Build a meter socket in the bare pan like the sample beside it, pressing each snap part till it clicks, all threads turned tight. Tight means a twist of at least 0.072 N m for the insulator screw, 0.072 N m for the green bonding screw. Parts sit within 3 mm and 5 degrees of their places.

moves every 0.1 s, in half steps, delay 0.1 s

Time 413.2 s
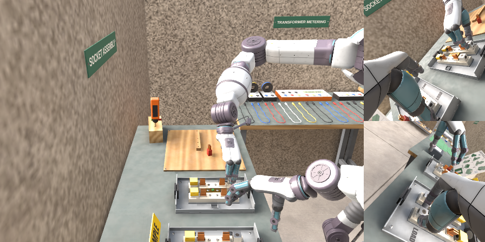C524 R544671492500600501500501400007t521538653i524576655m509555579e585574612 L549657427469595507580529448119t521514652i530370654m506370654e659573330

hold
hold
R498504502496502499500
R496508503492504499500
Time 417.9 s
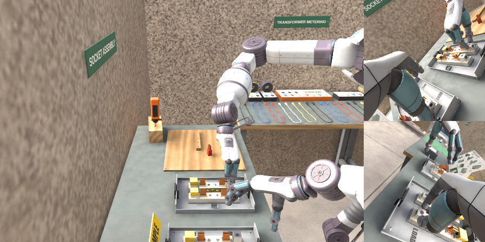C524 R544670492500600496495496400008t521537652i524576655m509555579e586574614 L549656427469595507580529448119t521514652i530370654m506370654e659572330

R494440525502520498500e515442526
R489454551502532500500t500498501i499503500m500500507e525432538
R488474569502540500500m500500507e533436547
R488492579500540498500m500500507e537452550
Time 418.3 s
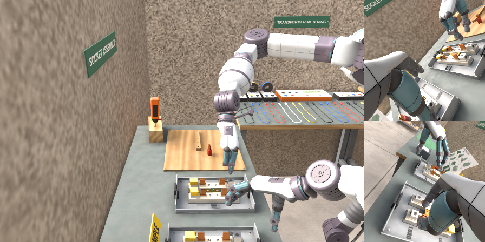C524 R542659497500600497482497402016t521533653i523583655m509554585e589564619 L549657427469595507580529448119t521514652i530370654m506370654e659572330

R484498582500540498500m500499504
R482498582502540500500m500500503
R484500580502540500500
R484502580502540500500
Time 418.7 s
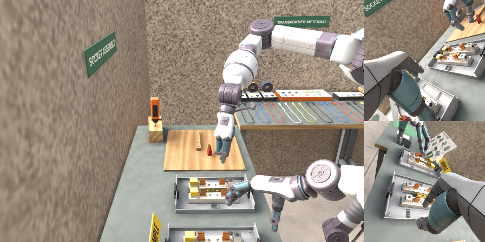C524 R540658513500600497456497410016t521532654i523583655m509554592e597556629 L549657427469595507580529448119t522514652i530370654m506370654e659573330

R482500582502540500500e545504549
R484500582502540500500e545508547
R484500582502540500500e547514546
R484502580502540500500e544520543
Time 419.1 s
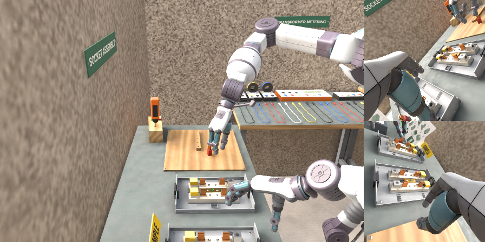C524 R537658529500600498433499426016t521532654i523583655m509554593e606556639 L549657427469595507580529448119t521514652i530370654m506370654e659572330

R484498580502540500500e544516539
R486502580502538500500
R484502582502538500500
R484504580502538500500
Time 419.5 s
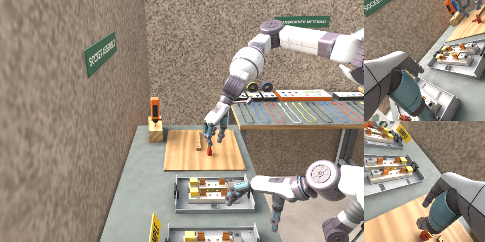C524 R533658547500600499414500450016t521532654i523583655m509554593e617561649 L549657427470595507580529448119t521514652i530370654m506370654e659573330

R486512568502536500500e523514516
R491524550502530500500
R493522530502520500500
R497516515502510500500
